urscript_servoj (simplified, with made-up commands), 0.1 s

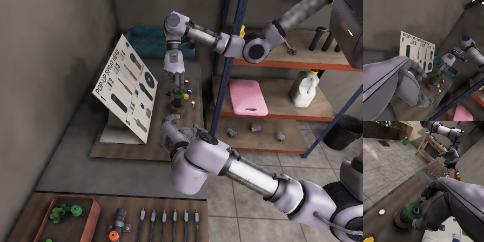R joints 35 -12 71 29 -113 -92, 524 -78 1021, 0 0 -100, -34 94 0, 61, tips 15 9 124, 24 85 125, 5 85 125, -11 40 66, -27 38 59. L joints -2 30 108 91 -65 11, 435 185 1079, -24 -88 -42, -97 26 0, 52, tips 15 -14 125, 23 -80 126, 5 -81 125, -11 -40 66, -27 -37 60. Torso joints 631. Base. Camera 359 624 1563, 13 -67 -73, -97 -24 4
right: servoj([0.6072, -0.2098, 1.2477, 0.5032, -1.9708, -1.6132])
right: rq_move(92)
right: set_thumb([0.015, 0.009, 0.124])
right: set_index([0.024, 0.085, 0.125])
right: set_middle([0.005, 0.085, 0.125])
right: set_ring([-0.011, 0.040, 0.066])
right: set_little([-0.027, 0.038, 0.059])
left: servoj([-0.0355, 0.5169, 1.8862, 1.5845, -1.1295, 0.1905])
left: rq_move(118)
left: set_thumb([0.015, -0.014, 0.125])
left: set_index([0.023, -0.080, 0.126])
left: set_middle([0.005, -0.081, 0.125])
left: set_ring([-0.011, -0.040, 0.066])
left: set_little([-0.027, -0.037, 0.060])
set_torso([0.631])
set_base([0.000, 0.000, 0.0000])

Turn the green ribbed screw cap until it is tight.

right: servoj([0.6102, -0.2074, 1.2271, 0.5012, -1.9691, -1.6413])
right: set_thumb([0.014, 0.009, 0.124])
right: set_middle([0.005, 0.086, 0.125])
left: servoj([0.0327, 0.3770, 1.8227, 1.4608, -1.2161, 0.1660])
left: rq_move(117)
left: set_thumb([0.015, -0.013, 0.125])
left: set_index([0.024, -0.080, 0.126])
left: set_middle([0.005, -0.081, 0.126])
